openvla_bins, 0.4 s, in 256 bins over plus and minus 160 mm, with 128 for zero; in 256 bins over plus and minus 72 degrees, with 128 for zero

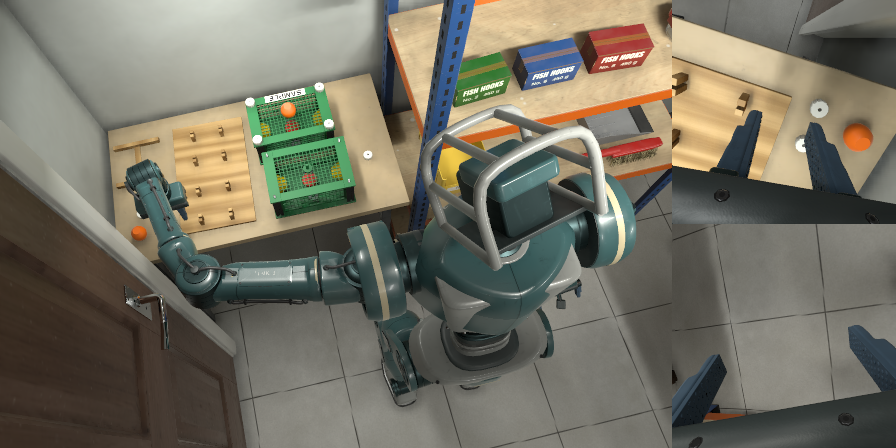R 682 233 1786, 36 56 75, -91 38 16, 110. L -400 -15 1437, 5 42 91, -96 29 -7, 40. Base. Camera 2205, -5 -39 -92

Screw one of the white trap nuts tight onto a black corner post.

128 128 128 128 128 128 255 88 146 155 130 125 119 92 128 128 128
